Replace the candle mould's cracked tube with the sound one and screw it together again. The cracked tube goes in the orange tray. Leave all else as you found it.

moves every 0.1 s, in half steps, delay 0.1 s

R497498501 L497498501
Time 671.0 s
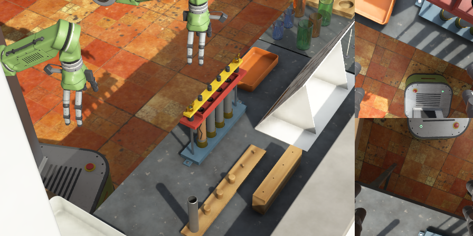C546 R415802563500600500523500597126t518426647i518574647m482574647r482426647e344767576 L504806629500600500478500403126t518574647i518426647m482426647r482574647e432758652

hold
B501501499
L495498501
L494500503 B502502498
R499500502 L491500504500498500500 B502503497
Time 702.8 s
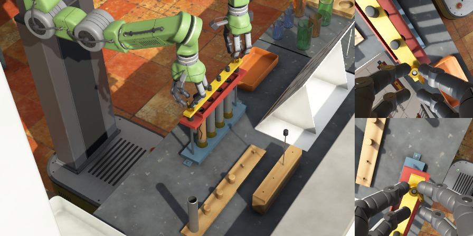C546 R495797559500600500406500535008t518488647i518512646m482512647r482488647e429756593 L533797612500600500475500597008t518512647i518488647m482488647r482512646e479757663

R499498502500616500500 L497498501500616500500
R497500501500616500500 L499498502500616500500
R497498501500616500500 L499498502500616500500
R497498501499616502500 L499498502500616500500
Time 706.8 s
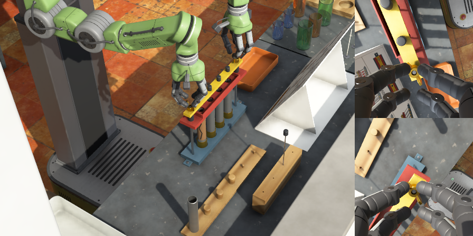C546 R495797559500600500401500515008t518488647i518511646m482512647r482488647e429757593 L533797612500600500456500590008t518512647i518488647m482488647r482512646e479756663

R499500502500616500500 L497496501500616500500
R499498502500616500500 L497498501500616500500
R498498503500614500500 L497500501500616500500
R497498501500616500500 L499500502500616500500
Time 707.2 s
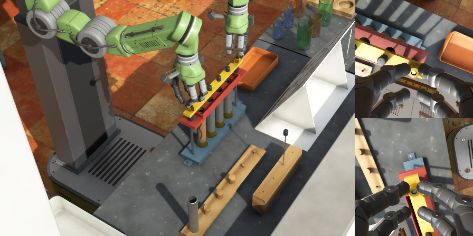C546 R495797559500600500444500583008t518488647i518511647m482512647r482488647e430761592 L533797612500600500537500593008t518512647i518488647m482488647r482512646e478752664

R497500501500616500500 L499498502500616500500e501496498
R497498501502616501500 L499498502500614500500
R499498502502616501500 L497498501500616500500e501502498
R499498502500616500500 L497496501500616500500e501504498
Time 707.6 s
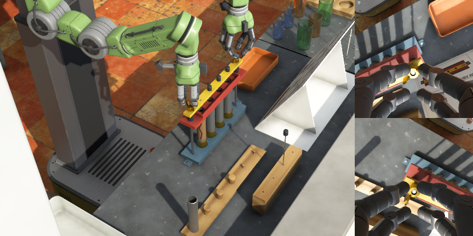C546 R495797559500600500524500597008t518488647i518511647m482512647r482488647e431763592 L533797612499600500593500536008t518512647i518488647m482488647r482512646e478750664

R499500502500616500500 L497500501500616500500
R497502501500608500500 L499502502500608500500
R497518501500570500500 L498518503498570499500
R496532502500520500500 L498532503498520499500
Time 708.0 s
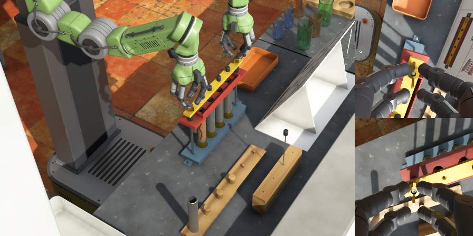C546 R495797559500600500585500552008t518488647i518511647m482512647r482488647e431763592 L533797612500600500591501459008t518512647i518488647m482488647r482512646e478749664

R499526502500458500500 L497526501500458500500
R499510502500410500500 L500508500500412500500
R497500501500388500500 L499500502500388500500e505516496
R497498501500384500500 L499498502500384500500
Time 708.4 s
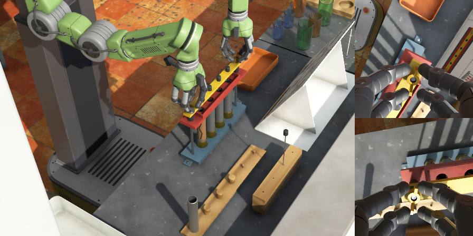C546 R495802559500600500561500579009t518488647i518513647m482512647r482487647e430765592 L533802612499600500600501495009t518512647i518488647m482486647r482512646e478753664

R499498502499384497500r500501499 L499498502500384500500
R499500502501384498500i500498499 L499500502500384500500t500499499m500503499
R497498501500386500500 L499500502500384500500
R497498501498384499500i500498499 L499500502500384500500m500504499
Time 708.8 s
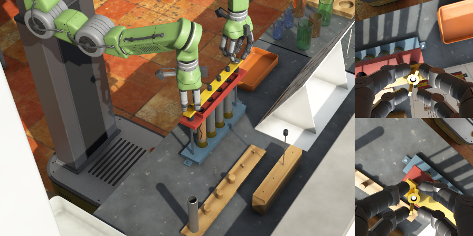C546 R495802559500600501482499598010t518488647i518514647m482512647r482487647e429761593 L533802612500600500571501571009t518513647i518488647m482486647r482512646e479757664

R499498502498384499500i500497499r500502499 L499498502500384500500
R499498502500384500500r500503499e500490500 L497498501502384501500t500498500m500505499e506508494
R499498502500384500500e504500498 L497498501502384501500e502498497
R497498501500384500500i500496499e504506498 L499498502500384500500e501498498
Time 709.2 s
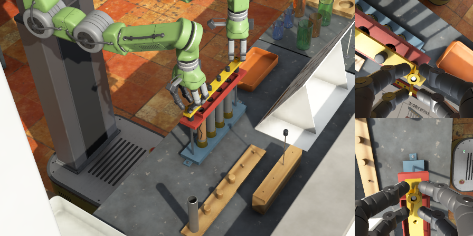C546 R495802559500600500415500553010t518488647i518513647m482512647r482487647e428758593 L533802612500600500495500600009t518513647i518488647m482487647r482512646e479761663

R497498501500384500500r500503499 L499498502500384500500e501502498
R499496502500384500500e500490500 L499498502500384500500e501500498
R499498502501386498500i500497499 L497498501500384500500m500503498
R499498502501392498500r500504499 L497498501500392500500t500498499
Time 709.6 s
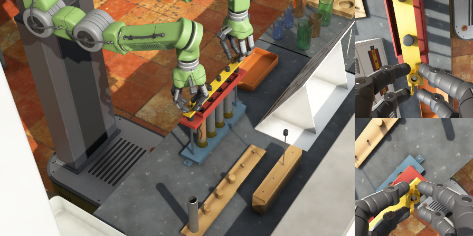C546 R495802559499600500404500473009t518488647i518512647m482512647r482487647e428757593 L533802612499600500423499564009t518512647i518488647m482489647r482512646e480761663

R497498501500430500500 L497498501500432500500m500502499
R497498501498472499500 L499498502500472500500
Lm500501500
hold
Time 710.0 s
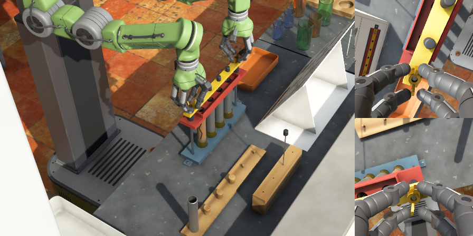C546 R495802559500600500423500436008t518488647i518512647m482512647r482488647e427755593 L533802612499600500404499527008t518512647i518488647m482490646r482512646e480763662

R499498502500500500500 Lt500498499
R499496502i500498499 L497496501m500500499
R497480501 L497480501499500497500m500499500
R497464501502506501500r500502499 L497466501499508497500
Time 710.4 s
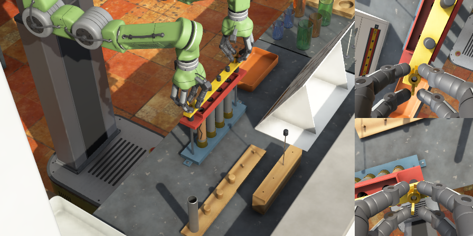C546 R495801559500600500423500436008t518488647i518511646m482512647r482489647e427755594 L533801612499600500404499527008t518512647i518488647m482489646r482512646e480763662

R499468502502546501500 L497472501501546498500
R499486502499588502500i500501500r500499500 L496488502502590501500t500501500
R499498502499610502500i500502501r500498501 L497498501502612501500
R499500502500616500500 L499498502500616500500t500501501
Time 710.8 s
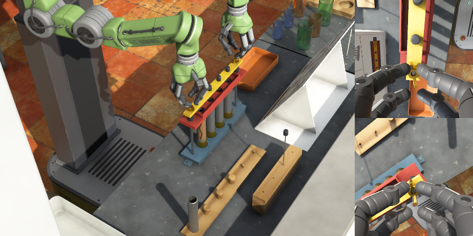C546 R495797559499600500404499473007t518488647i518510646m482512647r482490646e429753593 L532797612500600500423500564007t518511646i518488647m482489646r482512646e480759662

R497500501500616500500 L499500502500616500500
R496500502499616502500 L499498502500614500500
R497498501499616502500 L499498502500614500500
R499498502500616500500 L499498502500616500500
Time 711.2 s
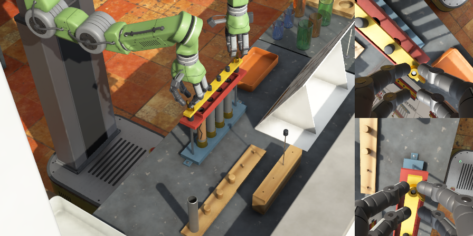C546 R495797559499600501415499553008t518488647i518512647m482512647r482489647e430758592 L533797612500600500495500600008t518512647i518488647m482489646r482512646e479755663

R499498502498616499500 L499500502500616500500
R499500502499614502500 L497498501500616500500
R499498502499614502500 L497498501500616500500e500488500
R497498501500616500500 L499498502500616500500e501498498
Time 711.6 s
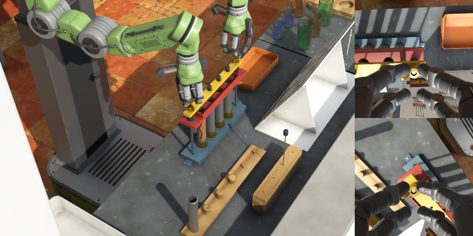C546 R495797559499600500482500598008t518488647i518512647m482512647r482488647e431762592 L533797612500600500571500570008t518512647i518488647m482489646r482512646e478751664

R497498501500616500500 L499500502500616500500e502502497
R497500501500616500500 L497498501501616498500e501502498
R499498502499616502500e503504499 L497498501501616498500e501500498
R498502503499608502500 L496502502500608500500
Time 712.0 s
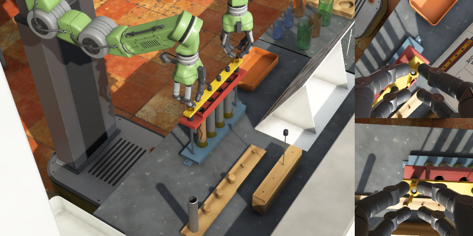C546 R495797559500600500561500579008t518488647i518512647m482512647r482488647e431762592 L533797612501600500600499494008t518512647i518488647m482489646r482512646e478750664

R497516501500568500500 L498518503500568500500
R497534501500520500500 L499532502500520500500
R497528501500460500500 L499526502500458500500
R499510502501412498500 L500510500500412500500
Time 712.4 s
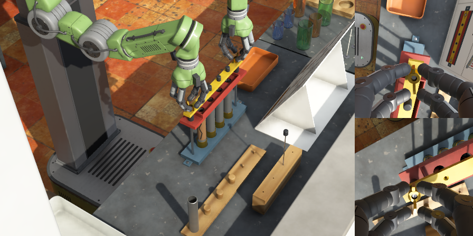C546 R495801559499600500585501552008t518488647i518512647m482512647r482488647e431765592 L533801612500600500591500459008t518512647i518488647m482489646r482512646e478752665

R499498502501388498500e497494501 L497500501500388500500e505516496
R497498501501384498500 L497498501500384500500
R497498501500384500500 L499498502498384499500m500501500
R499498502500384500500 L499498502498384499500t500499499
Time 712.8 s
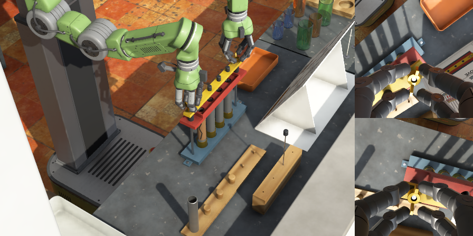C546 R495802559500600501523499597010t518488647i518513647m482512647r482487647e430764592 L533802612500600500593500536009t518513647i518488647m482487647r482512646e478756664

R499498502500384500500i500498499 L497498501500384500500m500502500
R497498501501384498500r500502499 L497498501500384500500
R497498501501384498500i500497499e497492501 L499498502500384500500t500498499m500503499e506514494
R497498501501384498500e503500499 L499498502500384500500e505506496
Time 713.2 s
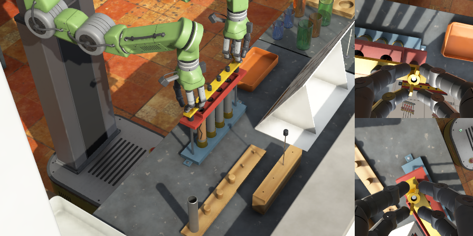C546 R495802559499600501444499583010t518488647i518514647m482512647r482487647e429760593 L533802612500600500536500593010t518513647i518488647m482487647r482512646e479761663

R499498502500384500500r500503499e505502496 L499498502500384500500m500503499e504500498
R497498501500384500500i500497499e505502499 L497498501500384500500t500497499e501498498
R497498501501384498500 L497498501498384499500m500503499e501500498
R497498501501384498500i500496499e498492499 L497498501498384499500e503502499
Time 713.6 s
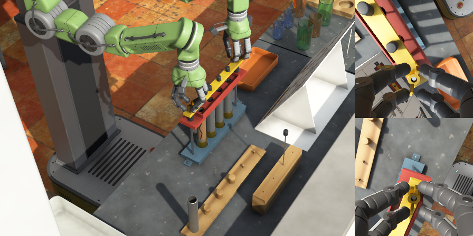C546 R495802559499600500401499514009t518488647i518513647m482512647r482487647e429760593 L533802612500600500455500590009t518513647i518488647m482487647r482512646e479761663

R497498501501384498500 L497498501498384499500
R499498502501392498500i500497499e500494500 L499500502500392500500e505510496
R499498502500430500500r500503498 L499498502500430500500
R499498502498472499500r500504498 L499498502500472500500
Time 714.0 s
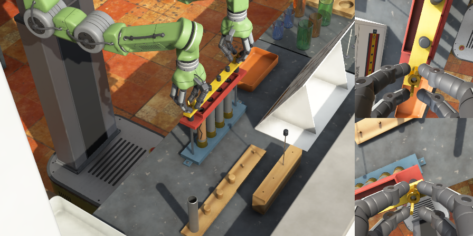C546 R495802559499600501420500440008t518488647i518512647m482512647r482487647e428758593 L533802612500600500405500532008t518512646i518488647m482488647r482512646e479763663

hold
Ri500498499
R497494501 L497494501
R497480501 L499478502
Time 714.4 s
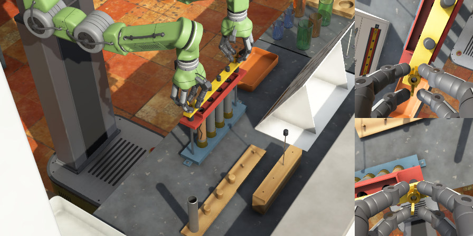C546 R495802559500600500423500436008t518488647i518511646m482512647r482488646e428758593 L533802612500600500404500527008t518512646i518488647m482489646r482512646e479763663

R496464502500508500500r500502500 L499464502499508502500
R496470502500548500500i500499499 L499470502499546502500m500501500
R499486502500588500500i500501500r500499501 L498488503500588500500t500501500m500499500
R499498502500610500500i500502501r500498501 L496498502500610500500t500501501
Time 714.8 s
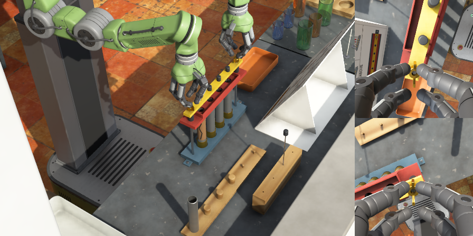C546 R495796559500600500411500455006t518488647i518510646m482512647r482490646e428755593 L533796612500600500412500547006t518510646i518488647m482490646r482512646e480759662

R499500502500616500500 L497500501500616500500t500501501
R497500501500616500500 L498500499500616500500
R497498501500616500500 L499498502500616500500
R499498502499616502500 L499498502500616500500
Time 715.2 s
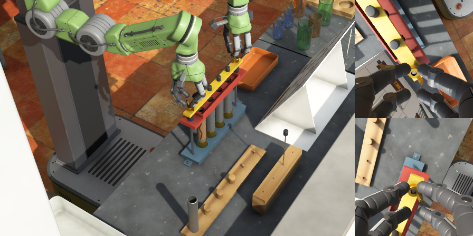C546 R495796559500600500406500535008t518488647i518512647m482512647r482488647e430760592 L533797612500600500475500597008t518512647i518488647m482489646r482512646e479755663

R499500502501616503500 L499498502500616500500
R499498502500614500500 L497498501500616500500
R497498501500614500500 L497498501500616500500
R497498501500616500500 L497500501500616500500e500494500
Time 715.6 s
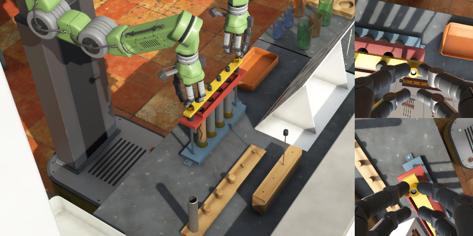C546 R495796559500600500462500593008t518488647i518512647m482512647r482488647e431762592 L533796612500600500555500583008t518512647i518488647m482489646r482512646e478751664

R499498502500616500500 L499498502500616500500e503504499
R499500502499616502500 L499498502500616500500
R499500502499616502500e505496499 L499498502500614500500e501498498
R497498501500616500500e503496499 L497500501500616500500e501504498
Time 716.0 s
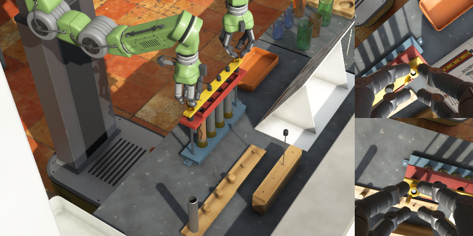C546 R495797559499600500543500590008t518488647i518512647m482512647r482488647e431762592 L533796612500600500599500515008t518512647i518488647m482489646r482512646e478750664

R496502502500608500500 L497502501500608500500
R497518501500570500500 L496518502500570500500
R497532501500520500500 L498532503498520499500
R497526501500458500500 L499526502498458499500
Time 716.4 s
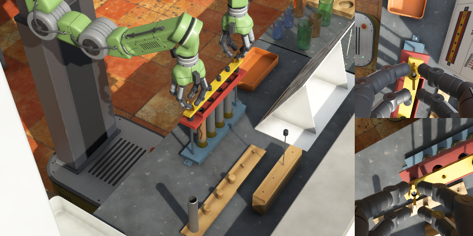C546 R495799559499600501587500549008t518488647i518512647m482512647r482488647e431763592 L532799612500600500590500455008t518512647i518488647m482489646r482512646e478750664

R499510502500412500500 L500510500500412500500
R499500502501388498500 L497498501500388500500
R497498501501384498500 L497498501500384500500m500501500e505516496
R497498501501384498500 L497498501500384500500
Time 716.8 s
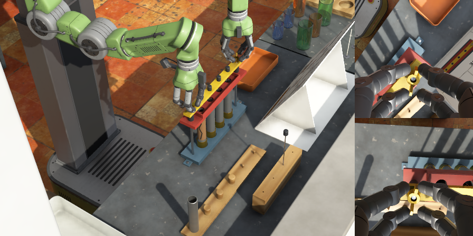C546 R495802559499600501543499590010t518488647i518513647m482512647r482487647e430763592 L533801612500600500599500516009t518512647i518488647m482487647r482512646e478755664

R499498502498384499500 L499498502500384500500
R499498502498384499500i500498499r500502499 L499500502500384500500t500499499
R499498502501384498500i500497499 L499500502500384500500m500503499
R497498501501384498500r500503499 L499498502500384500500
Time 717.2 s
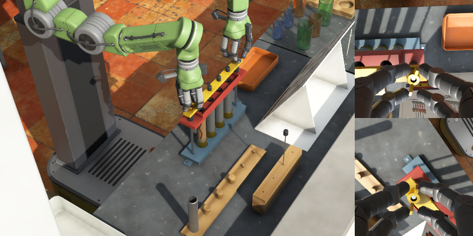C546 R495801559499600500462500593010t518488647i518513647m482512647r482486647e429759593 L533801612500600500555500584009t518513647i518488647m482486647r482512646e479759664

R497498501500384500500e497492501 L499498502500384500500e504506498
R499498502500384500500i500497499r500503499e503502499 L497498501500384500500t500498499m500503499e501496498
R499498502500384500500e505506499 L499498502500384500500m500504499e500494500
R497498501501384498500i500497499r500504498e504506498 L497498501500384500500e503498499
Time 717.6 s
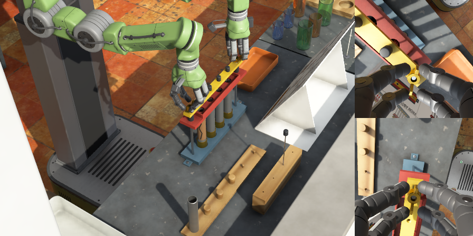C546 R495801559499600501406499534009t518488647i518513647m482512647r482487647e428757593 L533801612500600500475500597009t518513647i518488647m482487647r482512646e479761663

R498498503501384498500 L499498502500384500500e503502499
R498498503501384498500 L497498501500384500500
R497498501500392500500 L497498501498390499500t500498499
R497498501500430500500r500503499 L499498502498430499500
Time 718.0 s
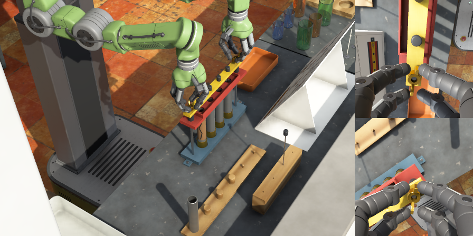C546 R495801559500600501411500454008t518488647i518512647m482512647r482488646e428756593 L533801612500600500412499547009t518513646i518488647m482488647r482512646e480762663

L499498502500472500500
Lt500498500
Re497484501 Le497492501
Rr500503500
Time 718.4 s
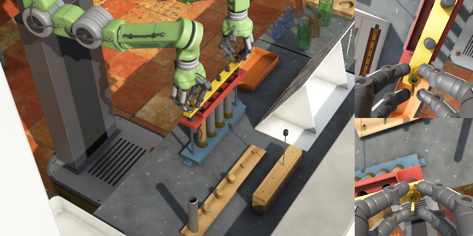C546 R495801559499600501423500436008t518488647i518512646m482512647r482488646e428754593 L533801612500600500404500527008t518512647i518488647m482489647r482512646e480764662

Lm500501499
Lt500498499
R497496501 L499496502t500498499m500501500
R497480501498498499500r500502499 L497480501
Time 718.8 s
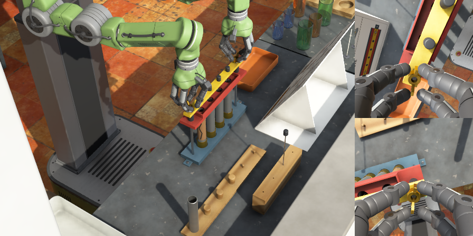C546 R495801559499600501423500437008t518488647i518511646m482512647r482489647e427752594 L533801612500600500404500527008t518512647i518488647m482489646r482512646e480763662

R500466500498506499500i500499500e506496497 L497466501500508500500
R500472500498544499500 L496470502500546500500m500500499
R499488502500588500500i500501500r500499500 L498488503500588500500t500501500m500499500
R496498502500610500500 L499498502500610500500
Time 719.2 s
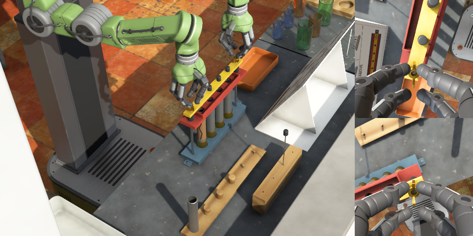C546 R495796559500600500411500454007t518488647i518511646m482512647r482490646e428752593 L532796612500600500412500547006t518510646i518488647m482489646r482512646e480759662

R497498501500616500500 L500500500500616500500t500501501
R499500502500616500500 L497500501500616500500
R500498500500616500500r500499500 L497498501500616500500m500499500
R497498501500614500500 L497498501500616500500
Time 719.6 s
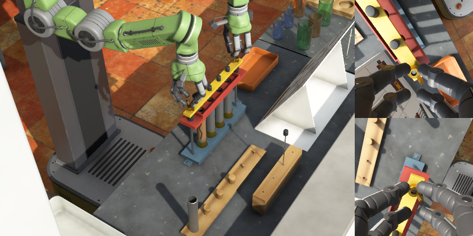C546 R495796559500600500406500534008t518488647i518511646m482512647r482489646e429756593 L533797612500600500475500597008t518512647i518488647m482489646r482512646e479755663

R497500501500614500500 L499498502500616500500
R499500502500616500500 L498498503500616500500
R499498502500616500500 L499498502500614500500
R499498502500616500500 L497500501500614500500e500490500
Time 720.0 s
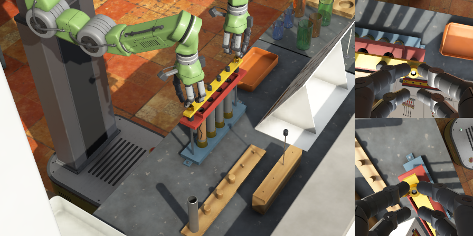C546 R495797559500600500462500593008t518488647i518512646m482512647r482488646e430761592 L533796612500600500555500583008t518512647i518488647m482488646r482512646e478751664

R497498501500614500500 L497498501500616500500e504500498
R497500501500614500500 L497498501500616500500e504504498
R497498501500616500500 L499498502500616500500
R499498502500616500500 L499500502500616500500e503498499
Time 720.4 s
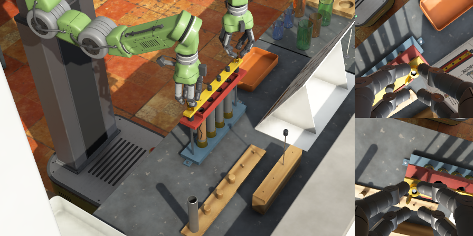C546 R495797558500600500543500590008t518488647i518512646m482512647r482488646e431762592 L533796612500600500599500516008t518512647i518488647m482488646r482512646e478750664

R499502502500608500500 L499502502500608500500
R498518503500570500500 L499518502500568500500
R497532501500520500500 L497532501500520500500
R497526501500458500500 L496526502500458500500
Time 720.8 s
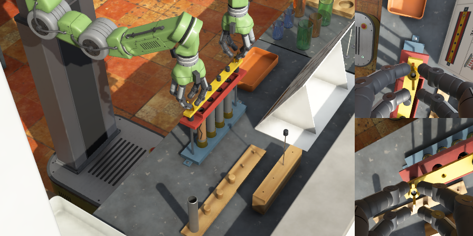C546 R495799559500600500587500549008t518488647i518512646m482512647r482488646e431763592 L533799612500600500590501456008t518512647i518488647m482488646r482512646e478749664

R497510501500412500500 L497508501498412499500
R497500501500388500500 L499500502498388499500
R496498502500384500500 L498498503500384500500m500501500e505516496
R499498502500384500500i500499500r500501500 L497498501500384500500
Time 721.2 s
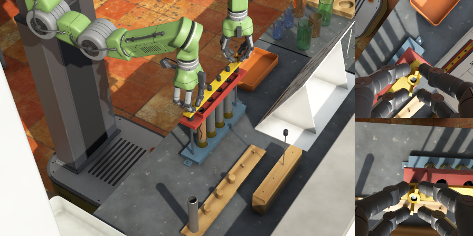C546 R495801559500600500543500590010t518488647i518513647m482512647r482487646e430764592 L533802612500600500599500516008t518512647i518488647m482487647r482512646e478755664

R499498502500384500500i500498500 L497498501500384500500t500499499m500502500
R497498501500384500500r500502500 L497500501500384500500m500503499
R497498501500384500500 L499500502500384500500m500503499
R497500501500384500500i500497499 L499498502500384500500
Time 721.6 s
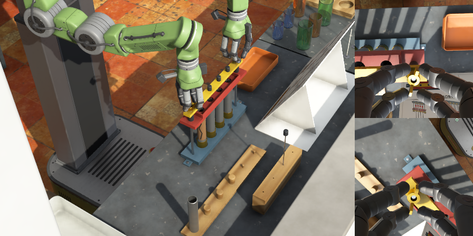C546 R495801559500600500462500592010t518488647i518514647m482512647r482486647e429759593 L533801612500600500555500584009t518513647i518488647m482486647r482512646e479759664

R499498502500384500500r500503499 L499498502500384500500m500503499
R499498502500384500500i500496499r500504499 L499498502500384500500t500498499m500504499
R497498501500384500500 L499498502500384500500
R497498501501384498500 L499498502500384500500
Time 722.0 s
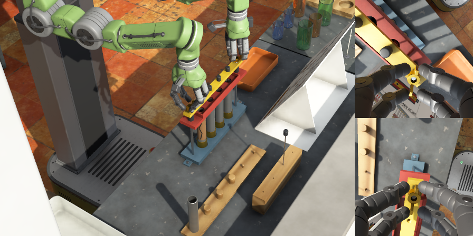C546 R495801559499600500406500534009t518488647i518513647m482512647r482487647e428755593 L533801612500600500475500597009t518513646i518488647m482487647r482512646e480763663

R499498502501384498500i500497499e501490498 L499498502500384500500
R499498502500384500500 L497498501500384500500m500503499
R497498501500392500500r500503499e504502498 L497498501500392500500
R497498501500430500500 L499498502500432500500
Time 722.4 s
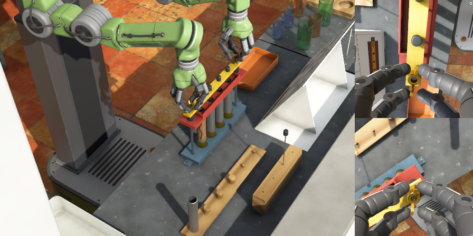C546 R495801559500600500412500453008t518488647i518512647m482512647r482488647e427752594 L533801612500600500411500546008t518512646i518488647m482488647r482512646e481767662

Ri500497499 L499498502500474500500
Ri500498499
R499498502r500503498 Lt500498500
R499494502 L497496501
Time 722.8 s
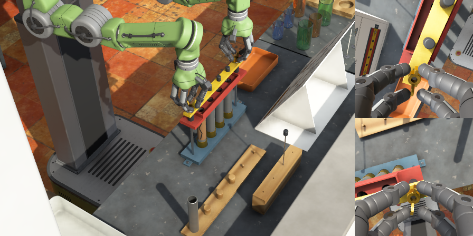C546 R495801559500600500423500436007t518488647i518511647m482512647r482488647e427753594 L533801612500600500404500527008t518512646i518488647m482489647r482512646e481766662

R499478502i500499499 L497480501
R499464502500508500500e507496495 L497464501498506499500m500501499
R496470502500546500500e509506496 L498470503498544499500
R496488502500588500500i500501501r500499501 L498488503500588500500t500501500m500499500
